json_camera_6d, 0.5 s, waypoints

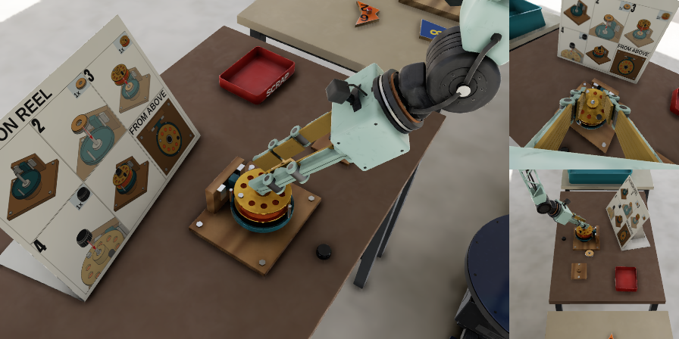R 21 2 809, -71 38 59, 13 -75 64, 41. Camera 760, 1 -65 -76
{"arm": {"position": [0.021, 0.002, 0.809], "rotation": [-0.693, -0.535, -0.483, 0.132, -0.753, 0.645], "gripper": 0.041}}

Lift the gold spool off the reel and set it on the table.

{"arm": {"position": [0.021, 0.017, 0.827], "rotation": [-0.692, -0.535, -0.485, 0.130, -0.753, 0.645], "gripper": 0.041}}
